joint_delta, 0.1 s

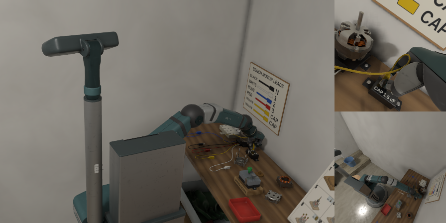R joints 82 55 59 24 18, 187 -765 45, 21 -10 -97, -12 -99 8, 0, tips 18 39 122, 16 59 125, 7 45 63. Torso joints 510. Base. Camera -1005 475 943, 79 -46 -40, -48 -88 7

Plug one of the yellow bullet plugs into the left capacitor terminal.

R501520490502498501t500525489i505472486m500500500 T499 B500500500
